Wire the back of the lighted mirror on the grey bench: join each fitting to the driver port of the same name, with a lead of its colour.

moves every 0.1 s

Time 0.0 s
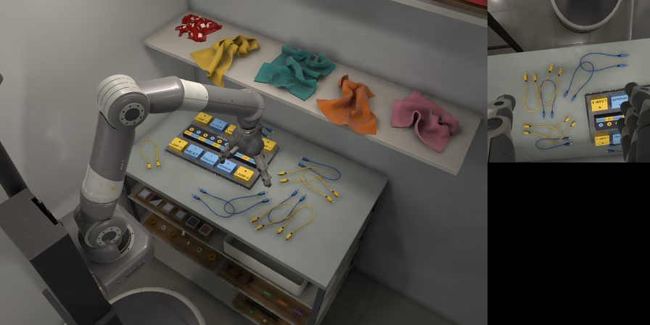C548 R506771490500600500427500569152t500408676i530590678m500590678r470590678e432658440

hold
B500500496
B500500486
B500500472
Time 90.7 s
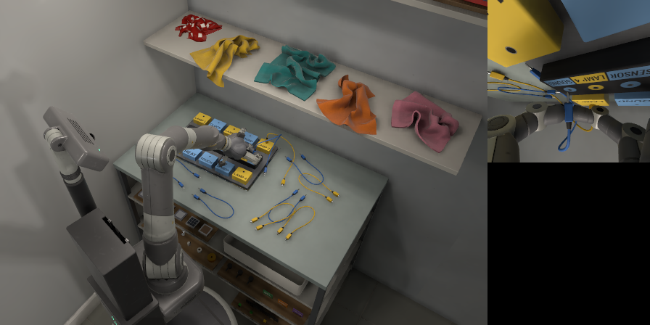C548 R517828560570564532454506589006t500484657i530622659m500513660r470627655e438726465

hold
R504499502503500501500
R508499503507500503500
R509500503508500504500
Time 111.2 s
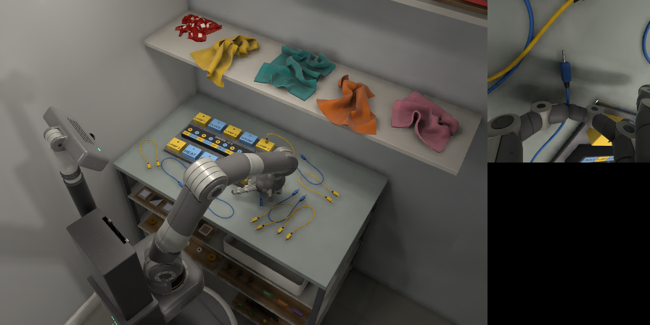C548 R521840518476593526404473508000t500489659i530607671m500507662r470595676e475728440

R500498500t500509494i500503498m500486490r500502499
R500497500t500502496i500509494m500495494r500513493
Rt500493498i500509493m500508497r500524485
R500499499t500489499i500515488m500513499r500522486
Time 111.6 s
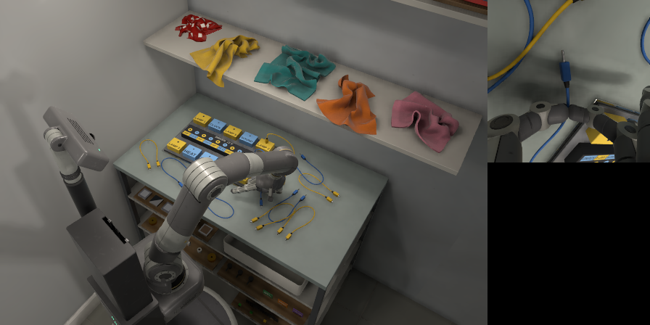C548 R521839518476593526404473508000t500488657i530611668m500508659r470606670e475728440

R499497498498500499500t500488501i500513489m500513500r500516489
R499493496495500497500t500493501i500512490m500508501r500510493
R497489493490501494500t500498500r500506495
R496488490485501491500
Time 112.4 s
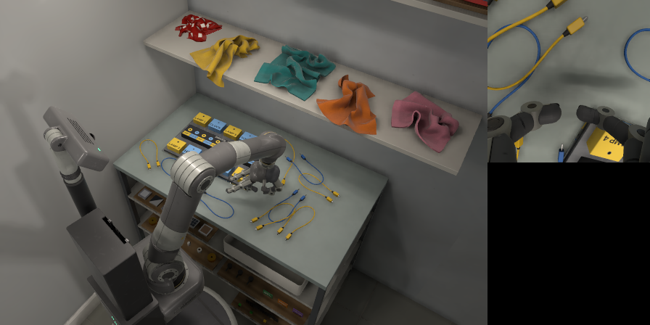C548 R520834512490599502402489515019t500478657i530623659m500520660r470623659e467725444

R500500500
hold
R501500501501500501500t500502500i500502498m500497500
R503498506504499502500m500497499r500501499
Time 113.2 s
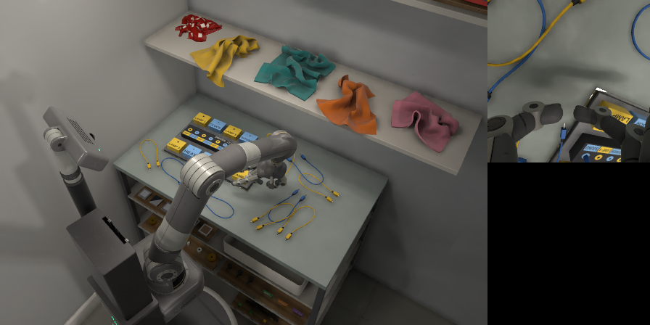C548 R525831522480596519403477510013t500480657i530621660m500516659r470622660e475728444

R520494544519498513500t500500501i500505496m500501501r500504497
R517498547517499512500
R513501547515499511500i500504497r500503497
R507505545512499510500r500501499
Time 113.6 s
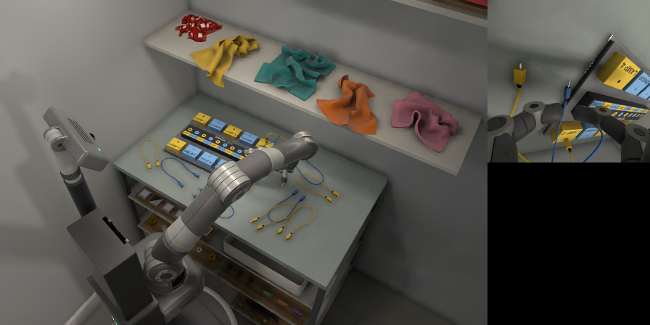C548 R532829543462584540409459500013t500480658i530625657m500517660r470625657e494740447

R504509539509500508500
R500509529506500505500
R499507519504500502500
R499504510
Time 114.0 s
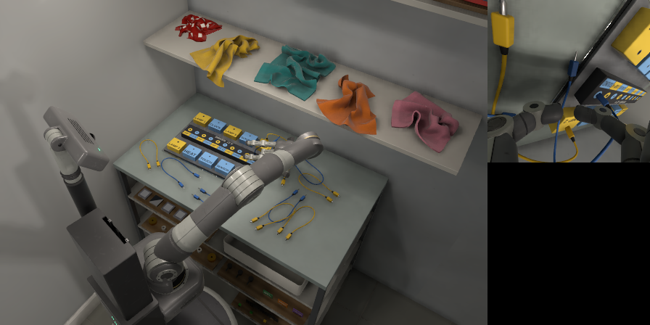C548 R533833556455576547413452495014t500480658i530624658m500517660r470625657e502750453

hold
hold
hold
R499502504501510499500t500501499
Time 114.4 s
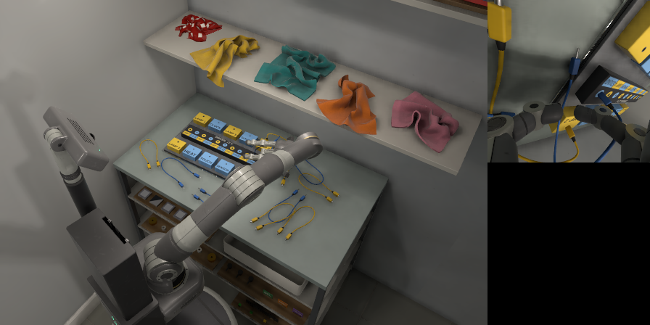C548 R533833557456576548412452495014t500480658i530624658m500517660r470625657e502750453

R498505509502520498500t500503499i500499500m500497499r500498502
R496507512502524496500t500501499i500501499m500500501r500501500
R496511514501523496500t500502499i500501499m500497499r500499501e475479500
R496512512501514498500t500500501m500500501r500500499
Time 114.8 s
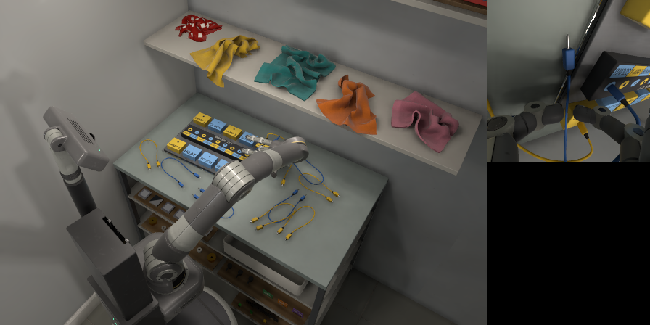C548 R533836562473576559413455519011t500482657i530621660m500516660r470625657e494741451

R497510509501505499500i500504496
R499507504t500500501r500503497
Rm500501500r500503497
Ri500504496r500503497
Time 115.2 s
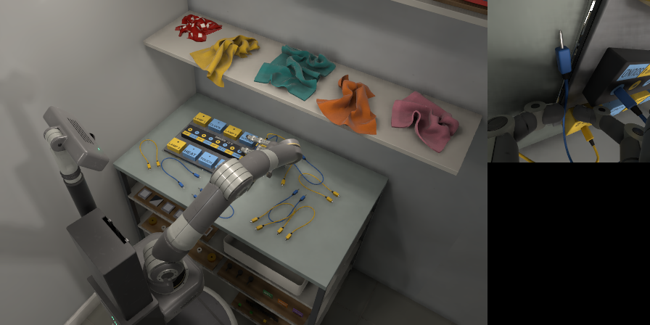C548 R532839565479576562414456526011t500482658i530622660m500516660r470621661e493742452

Rr500503497
Ri500503497r500503497
Rt500504500m500496500r500505495
Rt500505500m500495500
Rt500505500m500495500r500506495
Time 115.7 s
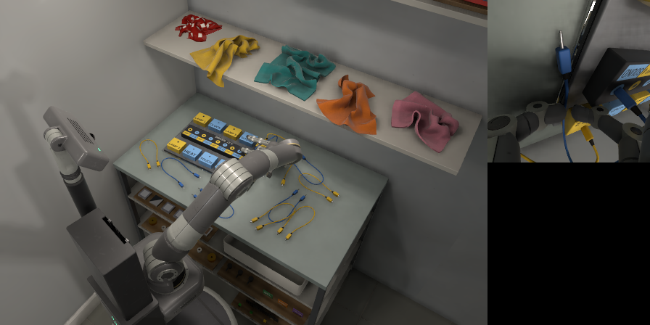C548 R532839565479576562414456526004t500485658i530621660m500513660r470619662e493741452

Rt500504500m500495500
Rt500504500m500495500
Rt500504500m500495500
Rt500504500m500495500
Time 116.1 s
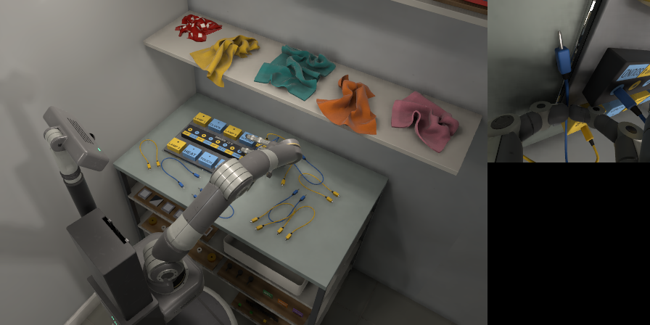C548 R532839565479576562414456526000t500489659i530621660m500509661r470624657e493741452

Rt500505499m500494499
Rt500506499
hold
Rt500503497i500503497m500493496r500499501
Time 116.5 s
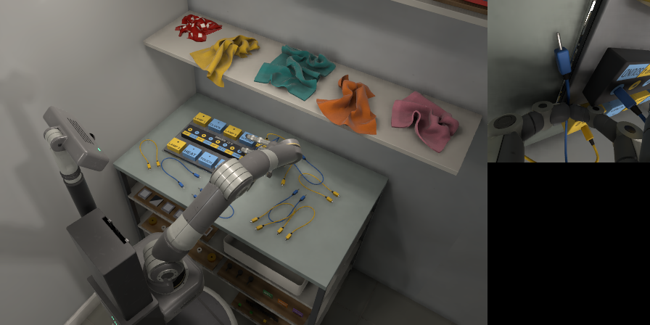C548 R532839565479576562414456526000t500490660i530621660m500509662r470625657e493741452

Rt500505496i500498501m500490494r500495505
Ri500494505r500490508
Rt500506496i500493505m500490494
Ri500495504m500488494r500492506
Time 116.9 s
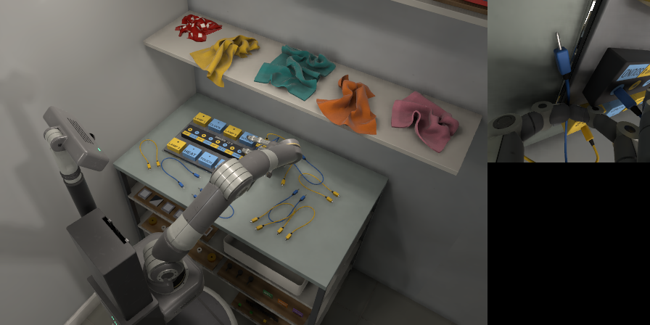C548 R532839565479576562414456526000t500490659i530612668m500508661r470616664e493741452

Rt500507495i500496503m500487492r500492506
Rt500508495i500498501m500486492r500492505
Rt500509494m500485491r500492505
Rm500484490r500493504
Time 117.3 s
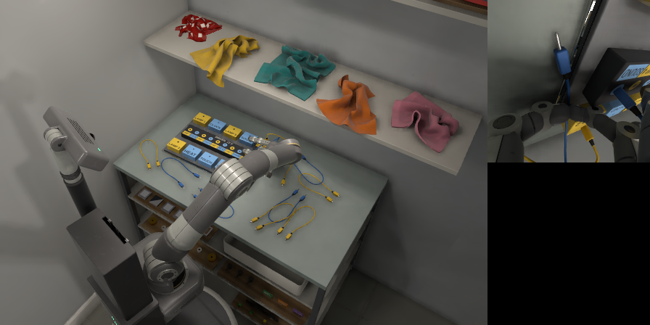C548 R532839565479576562414456526000t500490659i530608670m500508661r470606671e493741452

Rt500509494i500496502r500492504
Ri500494503
Ri500494503r500494503
Ri500494503r500494503
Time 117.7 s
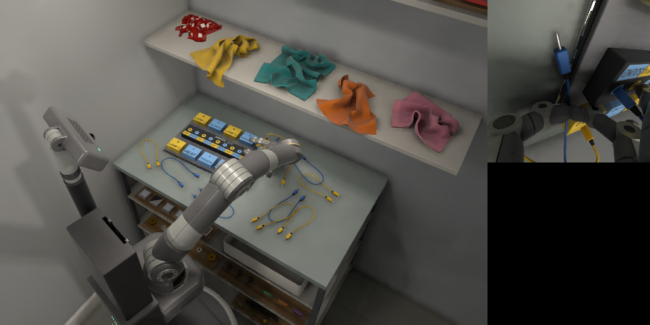C548 R532839565479576562414456526000t500491658i530602673m500508661r470598675e493741452

Ri500494503
Ri500494503r500497501
hold
Ri500495502
R501499500499500500500
R502496500i500495502
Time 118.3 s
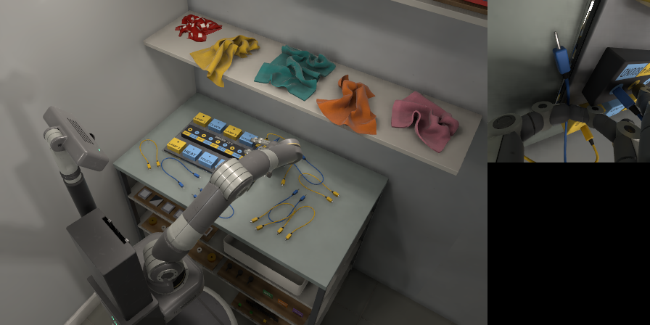C548 R532839565479576561414455526000t500491658i530598675m500508661r470594676e493741452

R504492498499499501500
R508487493498497502500
R510486485496496502500
R509487475495494500500
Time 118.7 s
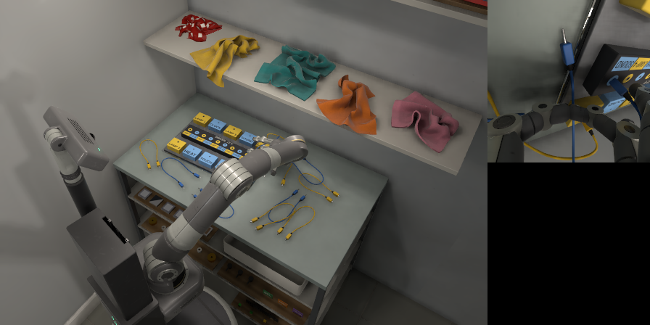C548 R535834561476578558414455524000t500491658i530595676m500508661r470594676e493741452

R504491466495492498500
R498497459494492497500
R492501456493493496500
R488503456493494495500
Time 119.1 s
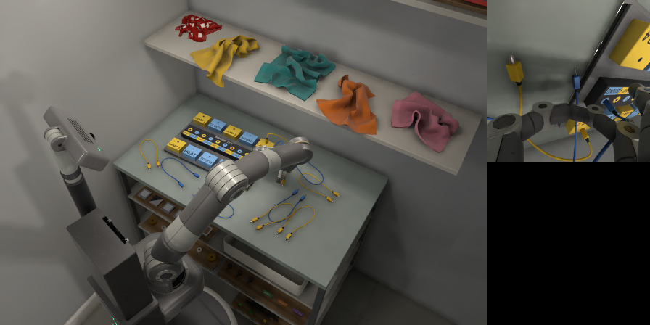C548 R534832544474583549410461518000t500491658i530595676m500508661r470594676e489736446

R484504456493495496500
R480505458492497496500
R478506461491499496500
R477507463490501496500
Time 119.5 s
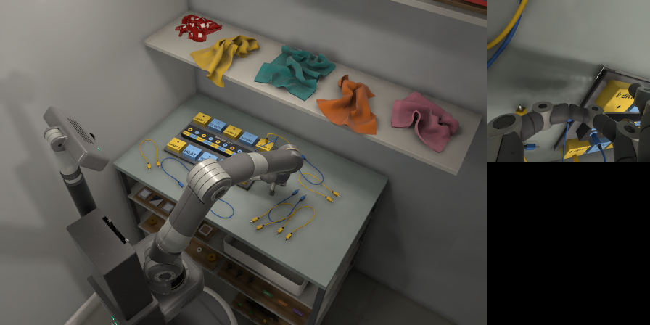C548 R527835528477589539407468518000t500491658i530595676m500508661r470595676e476728440

R478509467490502496500t500504498i500498501m500494496r500498501
R477511472489504496500t500501498i500501500m500497497r500500501
R479512478488505495500t500500499i500511495m500499498r500511495
R482513484488505495500t500501498i500516492m500497497r500516491
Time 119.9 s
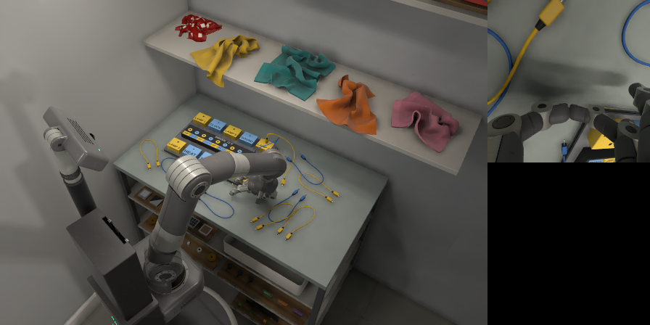C548 R516840513486596524406479528000t500490658i530597675m500509661r470597676e463723438

R487511489490505496500m500497498
R493508494492503497500
R497504497494501498500t500501499i500502498
R499502499i500502498
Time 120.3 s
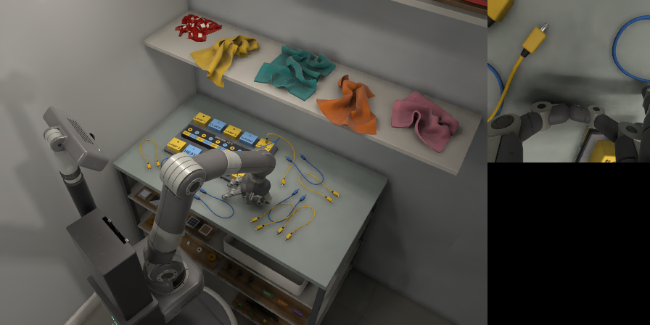C548 R512843509491599514407487535000t500489658i530609669m500509660r470610668e460722440

Ri500501499
hold
hold
R504493505503500501500t500500499i500501499m500499498r500502499
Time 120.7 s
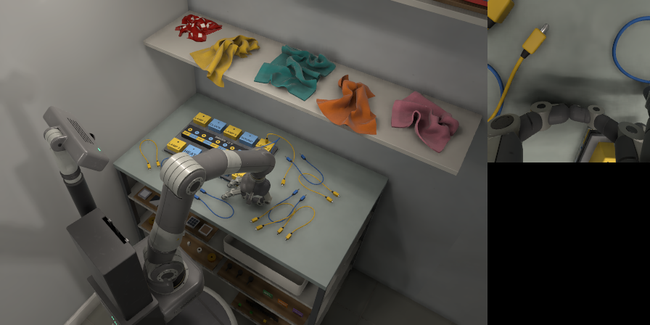C548 R512843509491599513407487535000t500489658i530611668m500509660r470610668e460722440

R510485511507500502500t500495499i500507495m500504499r500507495
R518479520512499504500t500490500i500512491m500510500r500511492
R524476531516499505500t500489501i500512491m500511501r500511491
R528479540516501506500t500493501i500508493m500507501r500509493
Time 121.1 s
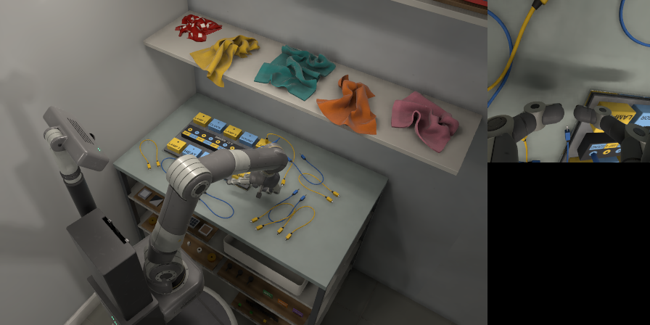C548 R521834520486594531408476531015t500480658i530622659m500518660r470621659e464724439

R529484547516502506500i500504497r500505496
R527489551516502505500
R523493552515502504500t500501500m500499500
R514499553512503503500t500501500
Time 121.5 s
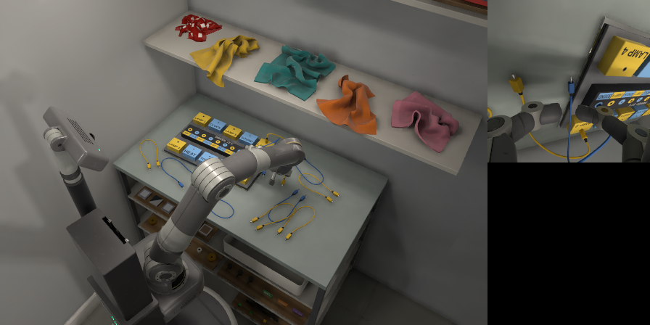C548 R531829540480585549411464527017t500479658i530625657m500519660r470625657e480731443

R507504551509503502500
R501504540507502501500
R500504527505502500500t500501500m500499500
R500502513
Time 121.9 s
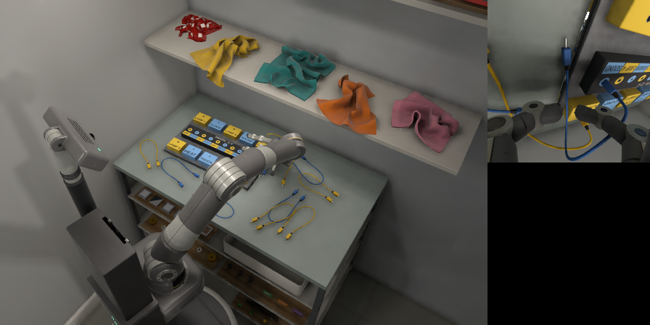C548 R534831558480579558413459526015t500480658i530625657m500518660r470625657e488737449

R499501504
hold
hold
hold
Rt500504504m500497501
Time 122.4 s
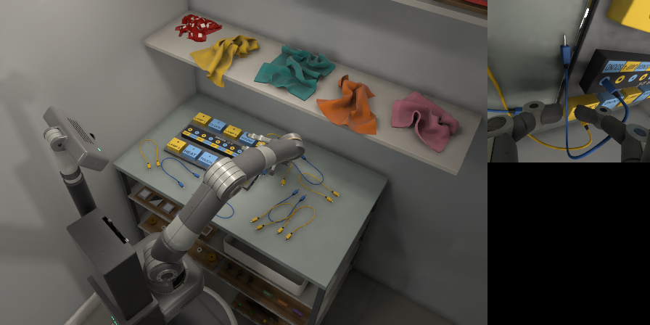C548 R533831559481579558412459526014t500480658i530625657m500518660r470625657e488737449

hold
Rt500504504m500496501
Rt500504504m500496501
Rt500505503
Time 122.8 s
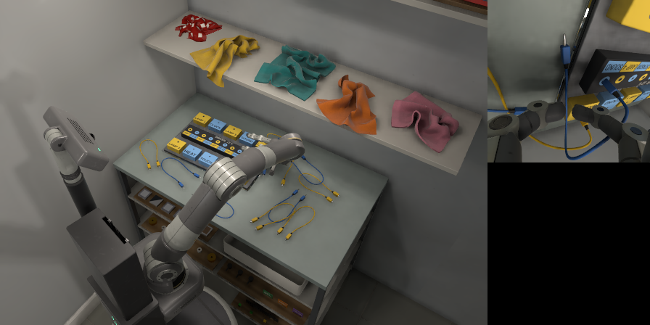C548 R533831559481579558412459526008t500484662i530625657m500514661r470625657e488737449

Rt500504502m500496501
Rt500502501m500496501
Rt500501501
Rt500500501m500496501
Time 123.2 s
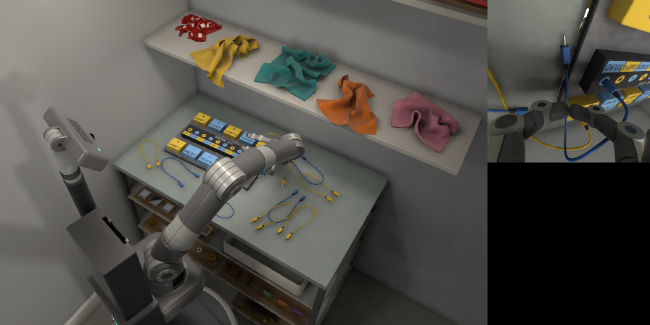C548 R533831559481579558412459526000t500487665i530625657m500510663r470625657e488737449

Rt500500501m500496501
Rt500500501m500497501
Rm500499502
Rt500493501m500496501
Rm500507504
hold
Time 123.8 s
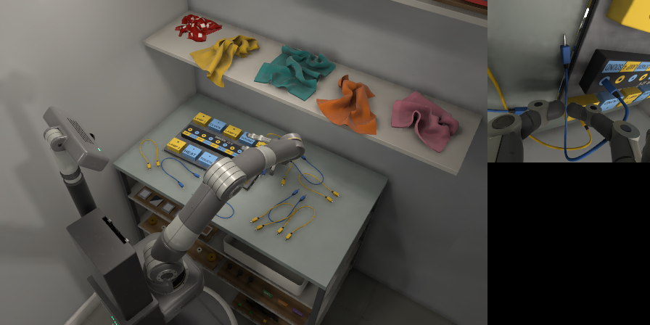C548 R533831559481579558412459526005t500481667i530625657m500509667r470625657e488737449

Rm500507504
Rm500508503
Rm500507503
Rm500506503
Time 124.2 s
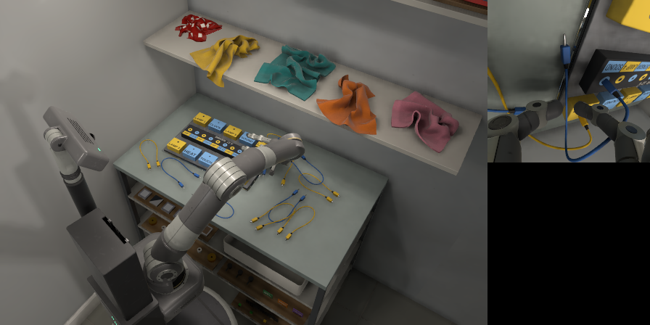C548 R533831559481579558412459526016t500479668i530625657m500519671r470625657e488737449

Rt500498502m500504502
Rt500497503m500503502
Rt500495504m500503502
Rt500495504
Rt500495504m500503502
Rt500495504m500503502
R500500501499499500500
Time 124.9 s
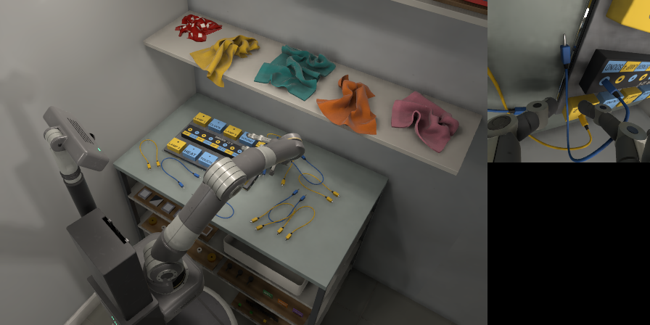C548 R533831559481579558412459526030t500471675i530625657m500524675r470625657e488737449

R501501505497493497500m500503501
R501503509494487494500m500503501
R501506513493483493500m500502502
R501508515493483492500m500502502
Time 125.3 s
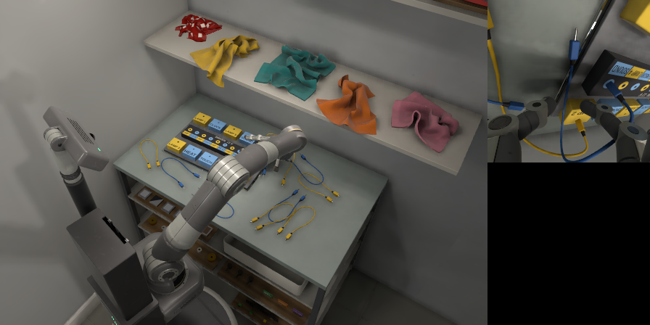C548 R534832562477584548406467513035t500469676i530625657m500528677r470625657e492741455

R500510512495489494500m500501501
R498509507498496497500
R499505503
R500501501500500500500
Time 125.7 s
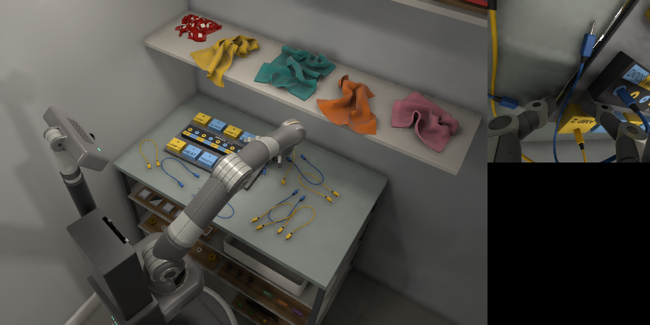C548 R534836565478588542404473505036t500469676i530625657m500528678r470625657e493745461

R499500500
hold
hold
R499499499497508498500
